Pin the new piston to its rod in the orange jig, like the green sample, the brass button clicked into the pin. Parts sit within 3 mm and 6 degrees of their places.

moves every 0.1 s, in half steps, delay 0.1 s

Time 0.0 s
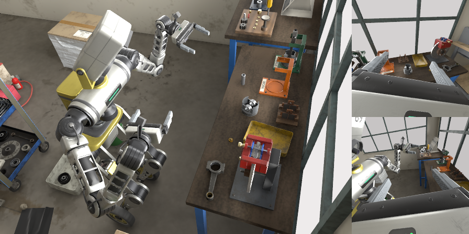C551 R464702421524518595597491477110e410752362 L511717535580517443440524423110e444777569

hold
R500494500 L500494500
R500480500e500480500 L500480500e502480501
R500464500e500464500 L500464500e500464500
R500452500e500454500 L500452500e502454501
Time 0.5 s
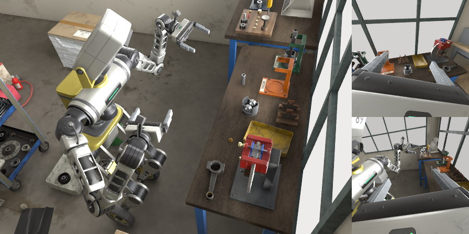C551 R464698421524518595597491477110e411748362 L511713535580517443440524423110e445772569

R500452500e503454499 L500452500e502452504
R500456500e500458500 L500456500e500456500
R500470500e494466501 L500470500e493468493
hold
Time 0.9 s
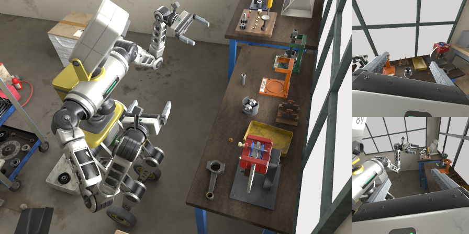C551 R464689421524518595597491477110e411741362 L511704535580517443440524423110e445765570

hold
R500500500
hold
hold
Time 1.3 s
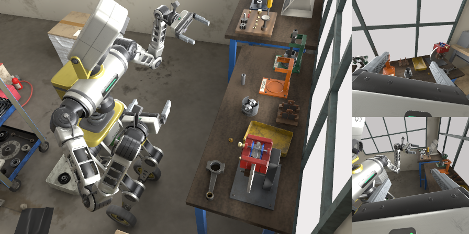C551 R464689421524518595597491477110e410739362 L511704535580517443440524423110e444763569

B500500501
B500500510
B500500526
R501500503 L499500502 B500500543
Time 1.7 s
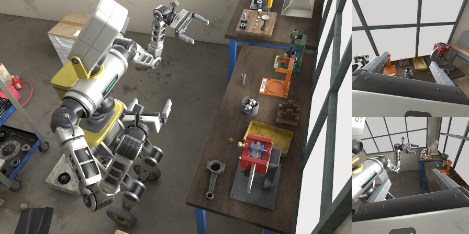C551 R465689422522518596597491479110e411739362 L510704537581517445442524422110e444763569

L499500504 B500500556
B500500565
R502500501 L499500502 B500500568
B500500565
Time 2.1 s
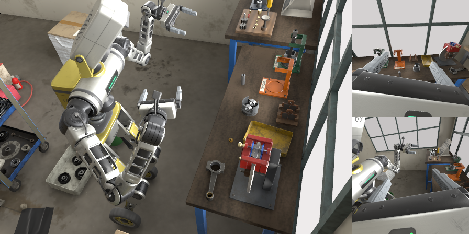C551 R473689436506518598600491496110e429739366 L498704557590517459456524413110e429763577

B500500557
B500500545
L501500498 B500500530
R499500497 B501500512
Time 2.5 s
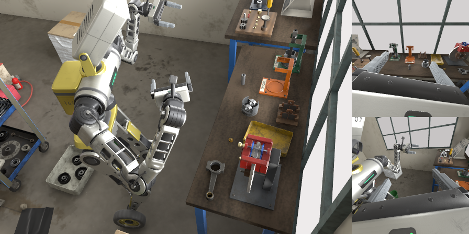C551 R479689451489518598599491513110e450738376 L483704574595517475471524407110e409763582

L502500497 B508500495
R499500497 B521500480
B536499468
R507502497 L508502498 B549498458
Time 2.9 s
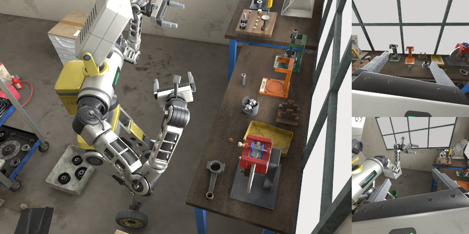C551 R485688446494518598599491508110e453739372 L495704568594517470467524409110e422763580

B557497451
B560497448
B558498450
B552498455
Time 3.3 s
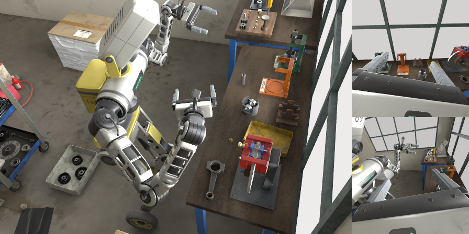C551 R502689430507518598599491495110e459738364 L529704551589517458455524414110e452763574

B541498464
B528499475
B513500488
R497498505 L494498505
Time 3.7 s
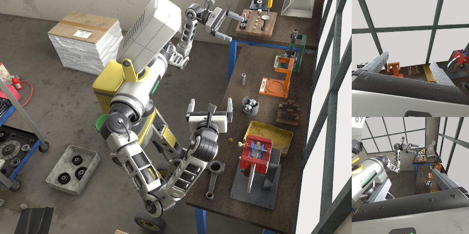C551 R513689417516518597599491485110e464738355 L551704535585517450447524419110e481763564

L495498504
hold
hold
hold
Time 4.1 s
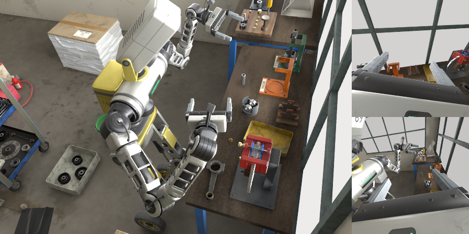C551 R513689418516518597598491485110e464738354 L550704535585517450447524419110e482763564

hold
L506490495502506504500
L513482487507516507500
L523484477513532513500
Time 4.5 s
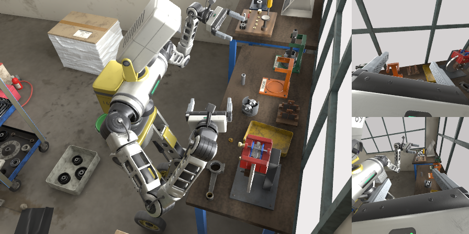C551 R513689418516518597598491485110e465738354 L552702534583519447444524421110e482762565

L530496467518546520500
L535532463520556523500
L536570464520558523500
L534598468517556521500
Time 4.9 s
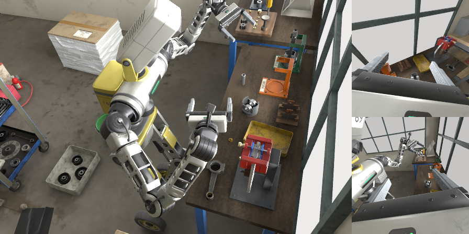C551 R513689418516518597598491485110e465738354 L558706527556538426417522449110e490747575

L530612470515550517500
L524620475512544515500
L522624479510540514500
L520624482508536513500
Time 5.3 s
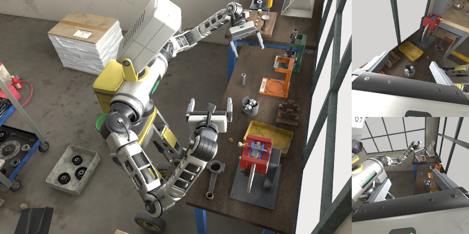C551 R513689418516518597598491485110e465738354 L564730521520551417402513484110e494743576

L517624485508532510500
L515626486506528509500e531524468
L513630487506526509500e534530458
L512628489504524508500
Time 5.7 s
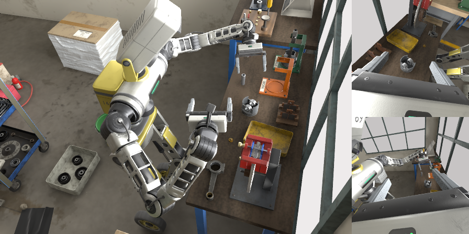C551 R513689418516518597598491485110e465738354 L568760518494556417401505510110e502746569

L511618491503520507500
L508596491504516505500
L506570495503510502500
L503536499502506501500
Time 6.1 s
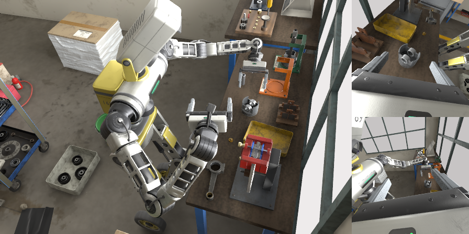C551 R513689418516518597598491485110e464738354 L570780516482557420403501522110e507749562

L502512501502502501500
hold
hold
hold
L499506494
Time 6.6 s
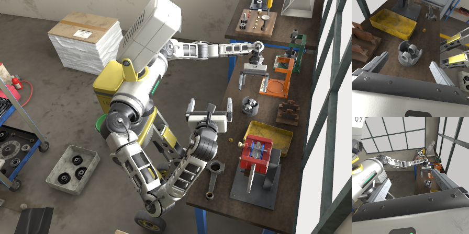C551 R513689418516518597598491485110e464738354 L570783516480557420403500524110e509750560

L498514489
L494526477
L493536468500498500500
L489540459
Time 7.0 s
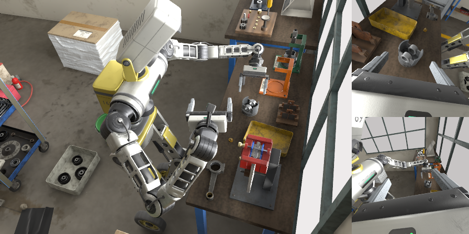C551 R513689418516518597598491485110e464738354 L570787513480557420403500524110e508753558

L490540454
L490536454
L491530460
L491522470
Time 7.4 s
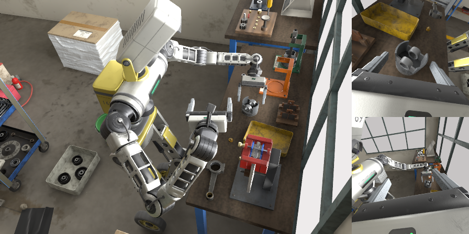C551 R513689418516518597598491485110e464738354 L568794504481557420403500523110e507756556

L495516479
L498508489
hold
hold
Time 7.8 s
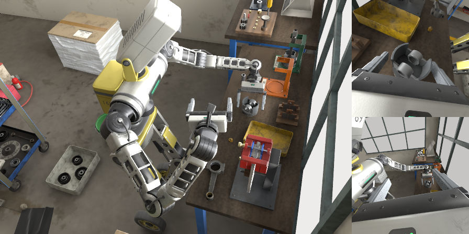C551 R513689418516518597598491485110e464738354 L567798500481557420403500523110e506758554

L500500500500500500460
L500500500500500500460
L500500500500500500460
L500500500500500500460
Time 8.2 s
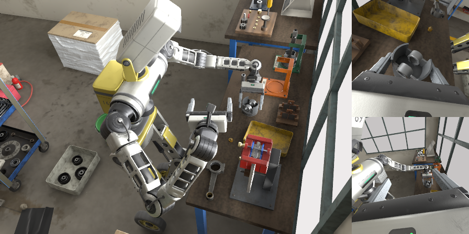C551 R513689418516518597598491485110e464738354 L566798499481557420403500523081e506758554

L500500500500500500490
L500500500500500500490
L500500500500500500490
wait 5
Le504486515
Le508474527
Le510468528
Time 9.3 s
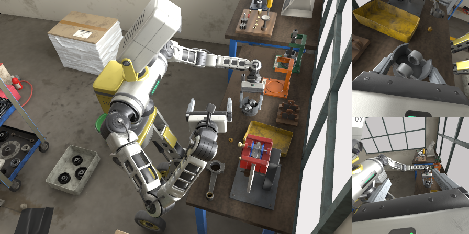C551 R513689418516518597598491485110e465738354 L566798499481557420403500523081e506757555

Le510468524
L501500503e511468520
Le512468518
L501500503501500498500e512468518
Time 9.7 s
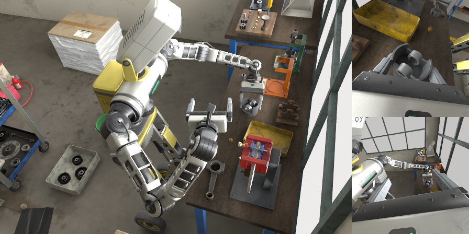C551 R513689418516518597598491485110e465738354 L566798499481557420403500523081e509750560

Le513468516
L502498501e511472512
L502490501e506480509
L501478503
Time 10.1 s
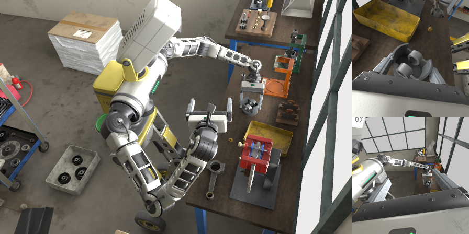C551 R513689418516518597598491485110e465738354 L567798500481558420403500523081e511743564

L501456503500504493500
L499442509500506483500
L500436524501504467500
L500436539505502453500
